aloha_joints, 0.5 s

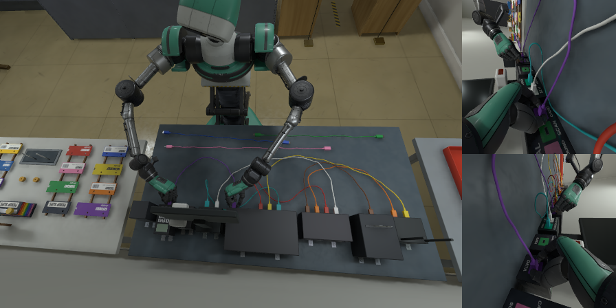R joints 95 41 -92 64 127 -32 -106, 752 -188 47, 71 0 -70, 2 100 2, 6, tips 18 31 124, 17 60 126, 7 45 63, -10 43 56, -22 41 51. L joints 100 33 -100 66 118 -26 -91, 747 100 45, 71 0 -70, 1 100 1, 6, tips 17 -33 124, 16 -63 126, 7 -45 63, -10 -43 56, -22 -42 51. Torso joints 168. Base. Camera 907 173 939, -41 -11 -91, -8 99 -8
[1.745, 0.576, -1.744, 1.159, 2.057, -0.456, -1.585, 0.06, 0.017, -0.033, 0.124, 0.016, -0.063, 0.126, 0.007, -0.045, 0.063, -0.010, -0.043, 0.056, -0.022, -0.042, 0.051, 1.666, 0.718, -1.611, 1.108, 2.213, -0.566, -1.847, 0.07, 0.018, 0.031, 0.124, 0.017, 0.060, 0.126, 0.007, 0.045, 0.063, -0.010, 0.043, 0.056, -0.022, 0.041, 0.051, 0.168, 0.000, 0.000, 0.000]

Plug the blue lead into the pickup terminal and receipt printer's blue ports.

[1.768, 0.597, -1.765, 1.204, 2.035, -0.444, -1.542, 0.13, 0.016, -0.028, 0.124, 0.015, -0.066, 0.125, 0.006, -0.044, 0.072, -0.010, -0.040, 0.063, -0.021, -0.040, 0.057, 1.678, 0.737, -1.624, 1.146, 2.198, -0.555, -1.819, 0.12, 0.015, 0.028, 0.124, 0.016, 0.066, 0.125, 0.007, 0.043, 0.072, -0.010, 0.040, 0.062, -0.021, 0.040, 0.058, 0.168, 0.000, 0.000, 0.000]
